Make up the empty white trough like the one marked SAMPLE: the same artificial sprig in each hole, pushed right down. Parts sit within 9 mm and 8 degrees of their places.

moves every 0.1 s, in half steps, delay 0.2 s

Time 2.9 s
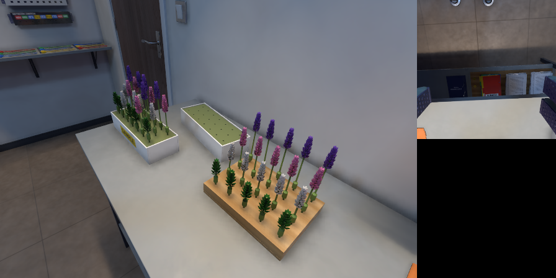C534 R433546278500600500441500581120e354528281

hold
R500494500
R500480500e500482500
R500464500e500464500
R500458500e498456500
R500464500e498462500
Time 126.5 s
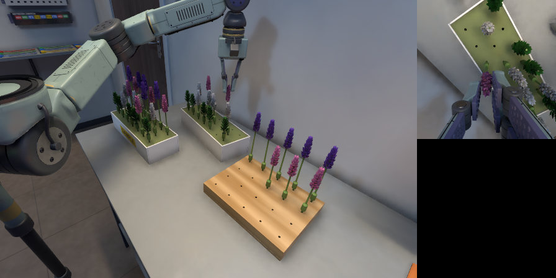C534 R519562420500600500400500502013e433529411

R500504500
hold
hold
R500504500498500500510
hold
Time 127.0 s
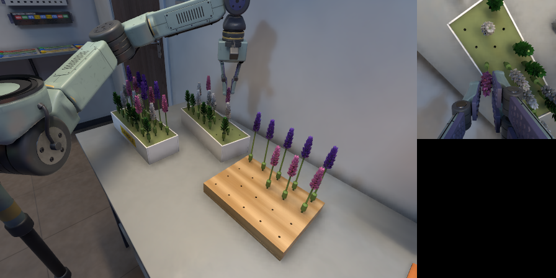C534 R519564419500600500400500502013e433530412

hold
hold
R500492500
R500480500
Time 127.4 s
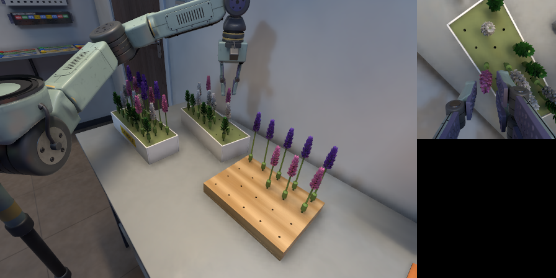C534 R519564419500600500400500502023e433530412

R500466500
R500452500
R503442491
R508438476
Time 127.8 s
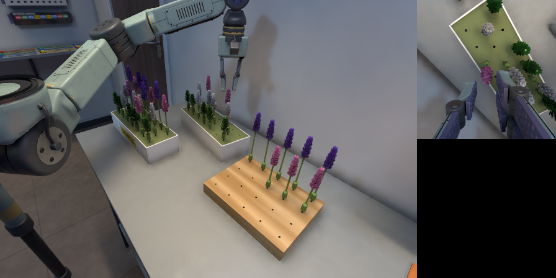C534 R519561419500600499400500502023e434528411

R516446451
R525462423
R534482401
R536498390
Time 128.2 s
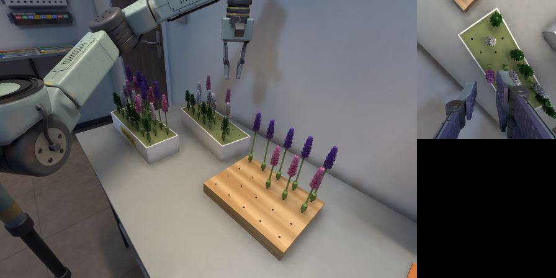C534 R521548413500600500400500502023e437522408

R536508388
R536514390
R537520388
R536522390e547490476
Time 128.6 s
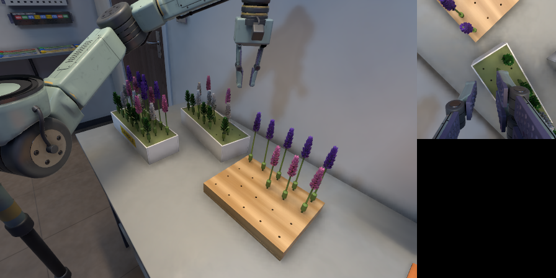C534 R529547390500600500400500502023e444519404

R536524388
R536524390
R535522399
R531522409
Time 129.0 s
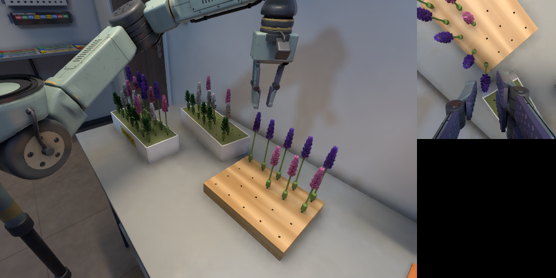C534 R536552367500600500400500502023e454517400

R522518429
R514512453
R508506476
R504502489
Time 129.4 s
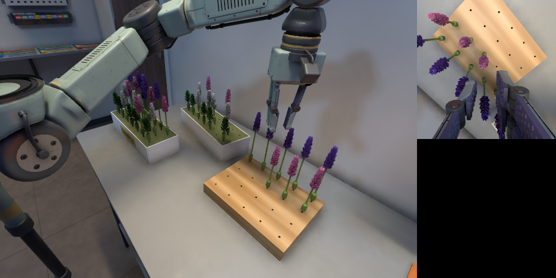C534 R542556350500600500400500502023e465517393

hold
hold
hold
R500506502
R500516502
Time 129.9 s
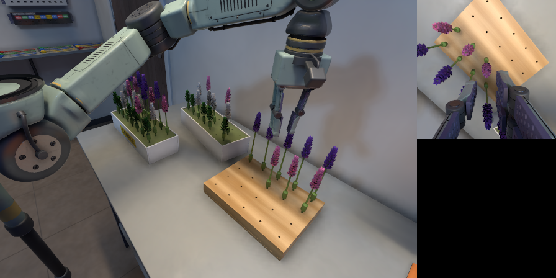C534 R543557348500600500400500502023e467518392

R500534502
R500548500
R498554500
R500552500
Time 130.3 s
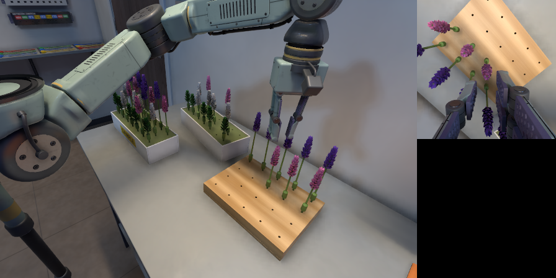C534 R543561348500600500400500502023e467519393

R500538500
R500524500
R500512500
R500504500
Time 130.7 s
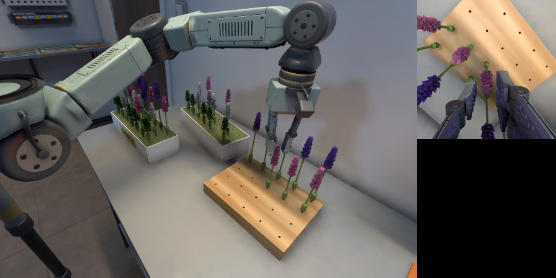C534 R543571348500600500400500502023e467524395

hold
R500498500502500500487
hold
R500500500500500500500
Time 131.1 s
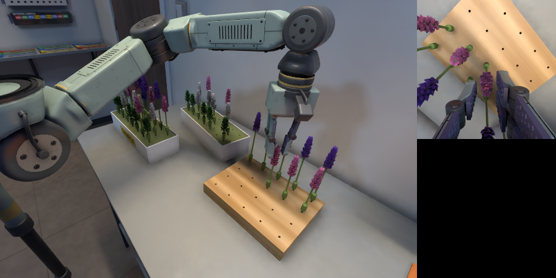C534 R543572348500600500400500502023e467524396

hold
hold
R500500500500500500495
hold
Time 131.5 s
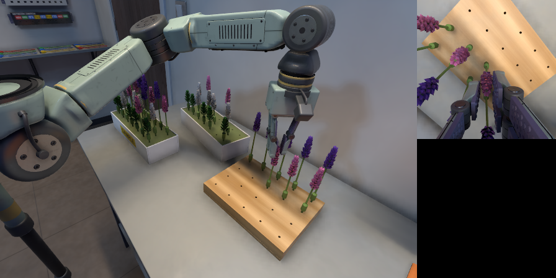C534 R543572348500600500400500502014e467524396

hold
R500488500
R500472500
R500456500
R498448500
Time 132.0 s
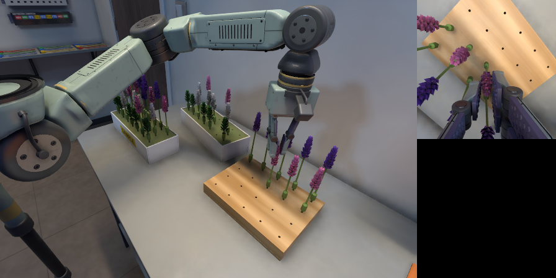C534 R543571348500600500400500502013e467524395

R491444508
R483440519
R467448542
R454456565
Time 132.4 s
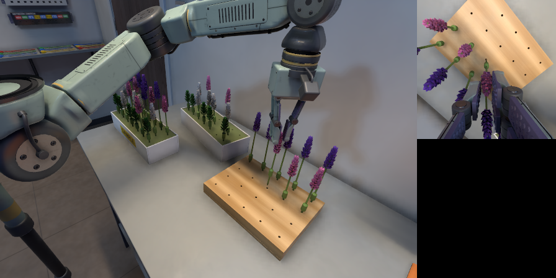C534 R542561349500600500400500502013e466519394

R448470584
R450480596
R461490604
R476496606
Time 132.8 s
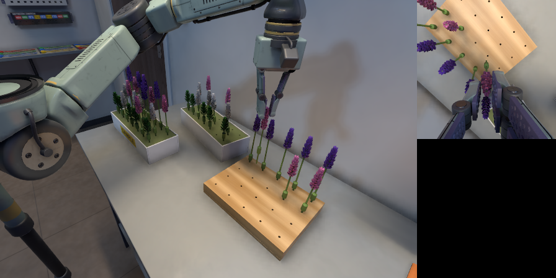C534 R534551361501600500400501502013e456517398

R491500611
R503502609
R509502598
R510502581
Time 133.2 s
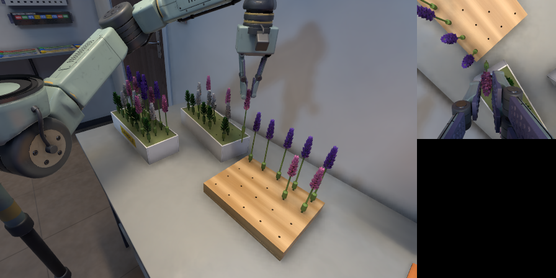C534 R528550383500600499400500502013e445520404

R510500559
R506500537
R505500515
hold
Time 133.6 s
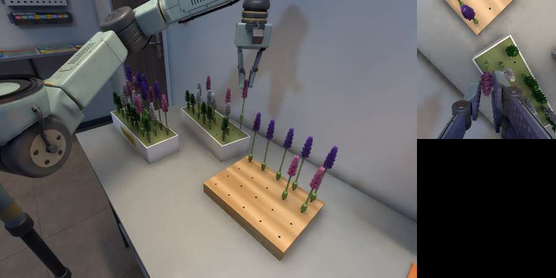C534 R529550400500600499400500502013e445522405

hold
hold
R500500500
R500502500
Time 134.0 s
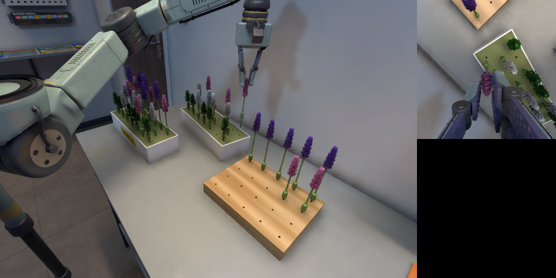C534 R530550402500600500400500502013e446522405

R500516498
R499530496
R500534498
R500528500
R500522500
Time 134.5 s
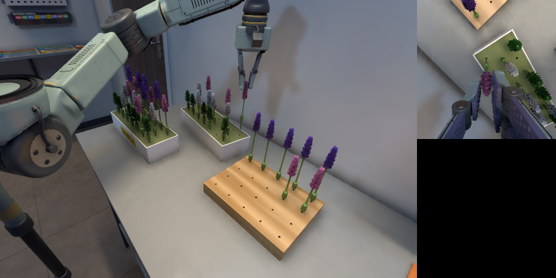C534 R530553402500600500400500502013e445523406

R500520500
R500514500
hold
hold
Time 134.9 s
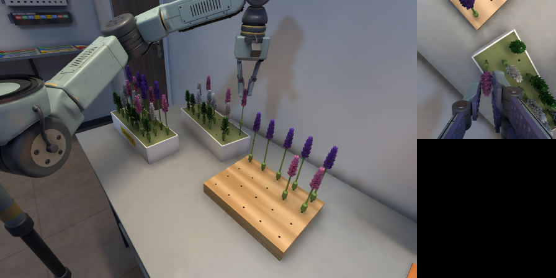C534 R530558402500600500400500502013e444525407

hold
R500512500
R500524500
R500528500
R500520500
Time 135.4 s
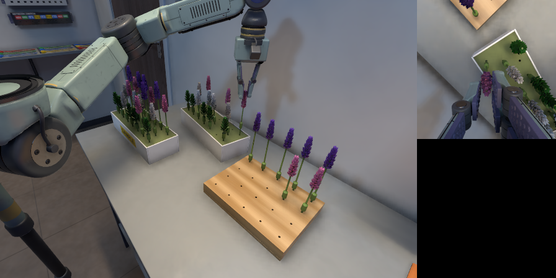C534 R530560402500600500400500502013e444526408

R500512500
hold
hold
R500504500500500500510
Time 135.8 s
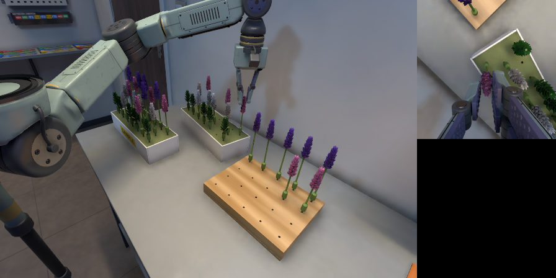C534 R530564402500600500400500502013e443528409

hold
hold
hold
hold
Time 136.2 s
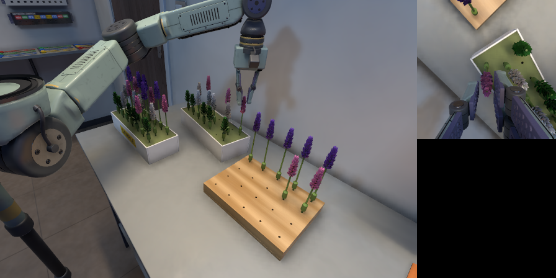C534 R530564402500600500400500502021e443528409

hold
R500492500
R500480500
R500466500
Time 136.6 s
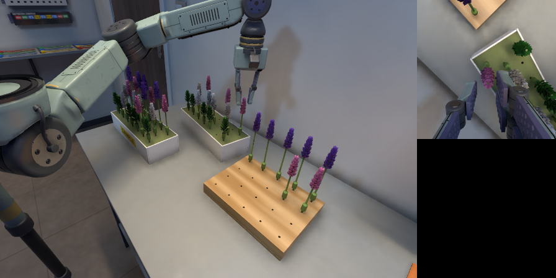C534 R530564402500600500400500502023e443528409

R500452500
R503444493
R507440481
R513450459
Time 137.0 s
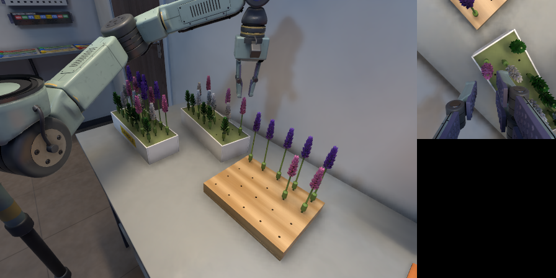C534 R530556402500600500400500502023e444525407

R523464433
R530482414
R532498403
R533508399
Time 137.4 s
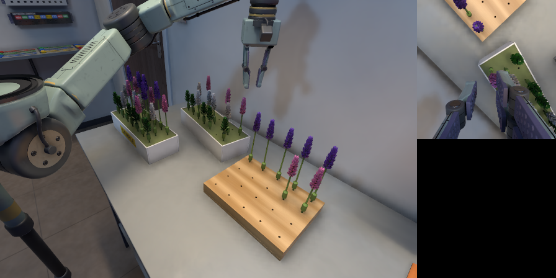C534 R533547391500600500400500502023e449520403

R532514401
R533518399
R533520397
R532522403
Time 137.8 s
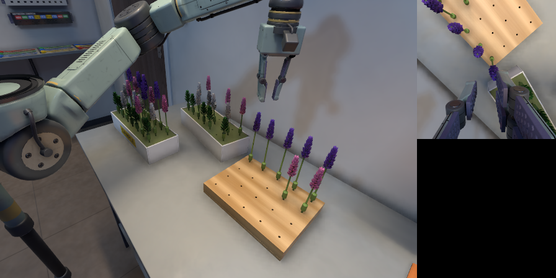C534 R540549371500600500400500502023e458518398

R532524403
R531524409
R527520422
R520514442
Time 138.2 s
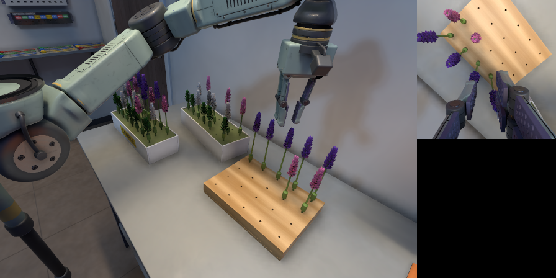C534 R547554351500600500400500502023e469518391

R514510461
R507506481
hold
hold
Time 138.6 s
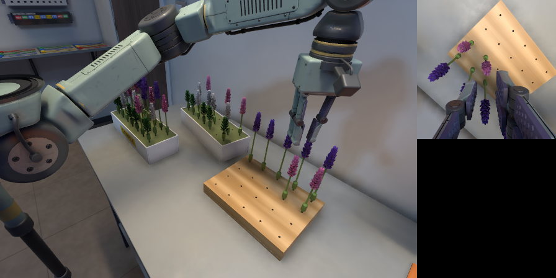C534 R551556339500600500400500502023e476519385

hold
R500506500
R500516500
R500534500e497508509
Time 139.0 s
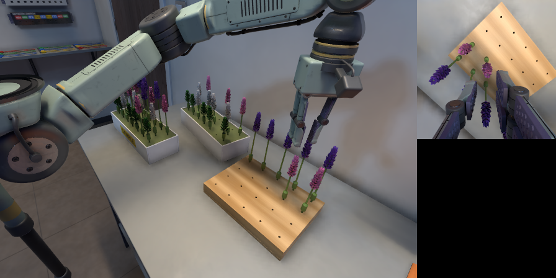C534 R551557339500600500400500502023e477519385

R500548500
R500554500
R500552500
R500540500
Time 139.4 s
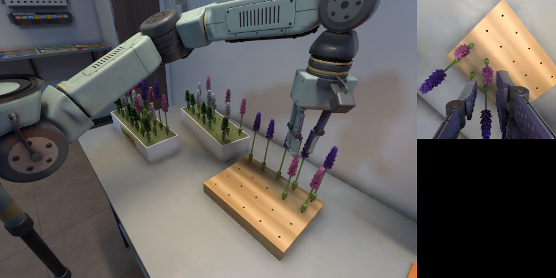C534 R551564339500600500400500502023e476521386

R500526500
R500510500
R500502500
hold
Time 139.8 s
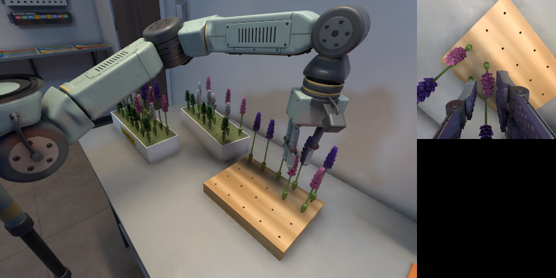C534 R551571339500600500400500502023e477525388

R500500500500500500487
hold
hold
hold
hold
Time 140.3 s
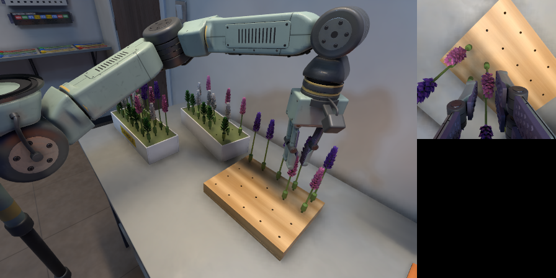C534 R551572339500600500400500502019e477525388

hold
hold
hold
R500488500
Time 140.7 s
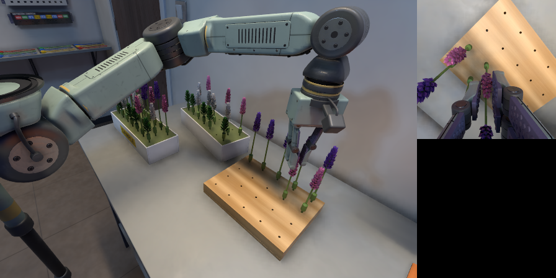C534 R551572339500600500400500502013e477525388

R500474500
R500456498
R498446500
R492442510
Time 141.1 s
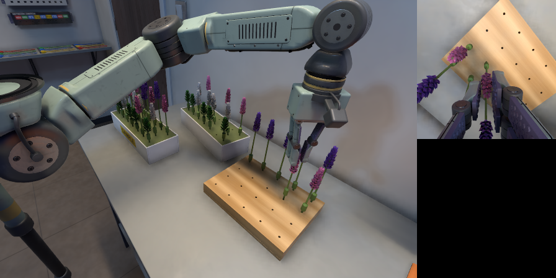C534 R551568339500600500400500502013e476524388

R479440522
R461444543
R442450563
R432464579
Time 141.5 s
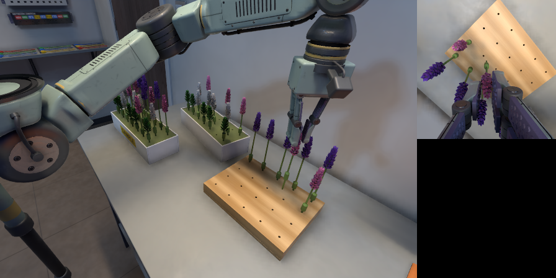C534 R548556342500600500400500502013e474519387

R430476589
R435486596
R448490600
R469494603
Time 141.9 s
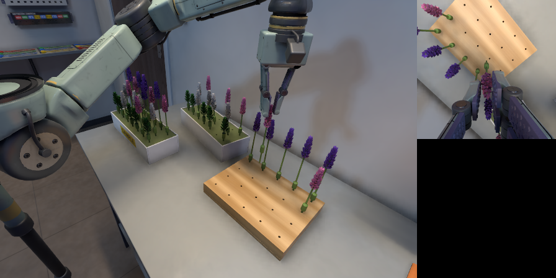C534 R535549358501600500400501502013e460516396

R491496603
R520498602
R540498603
R547500606
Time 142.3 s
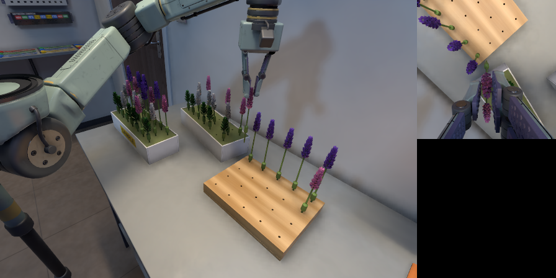C534 R529547379500600499400500502013e448519403

R541500609
R519502610
R493502611
R462502608
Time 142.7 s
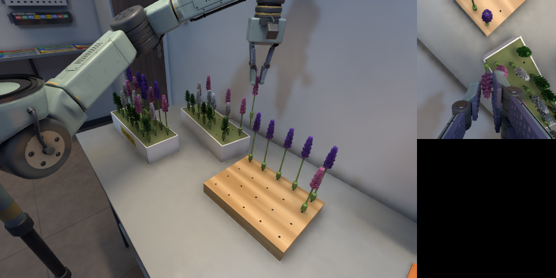C534 R537547398499600499400499502013e453521402

R442502599
R426504588
R416506575
R406506565
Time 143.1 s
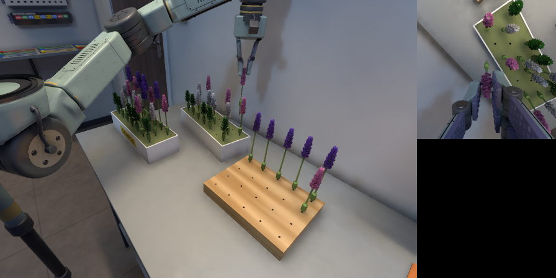C534 R528548422500600500400500502013e448522404

R402506554
R409506538
R418508528
R442506516
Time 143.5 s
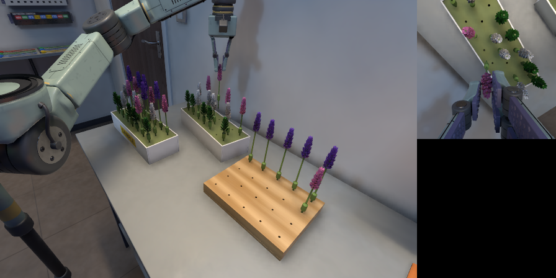C534 R512549434501600500400501502013e432523410

R463504510
R484502503
hold
R500500500
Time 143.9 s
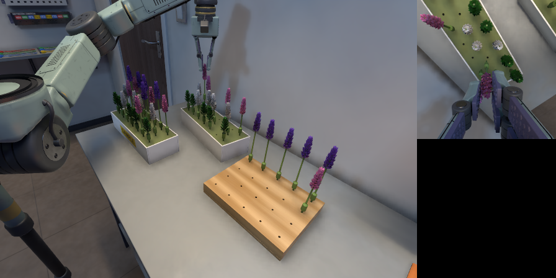C534 R498550438500600500400500502013e420525411

hold
R500502500
R502514498e493492497
R502528498e485488494
R500532498e486496498
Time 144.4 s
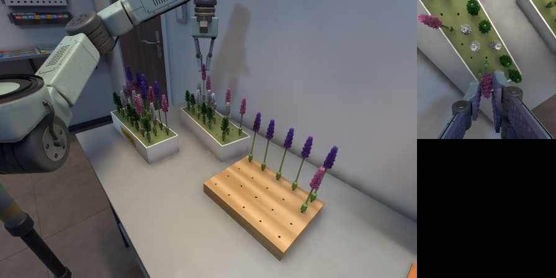C534 R498551438500600500400500502013e419525411

R500528498e488504502
R500524500
R500520500
R500514500
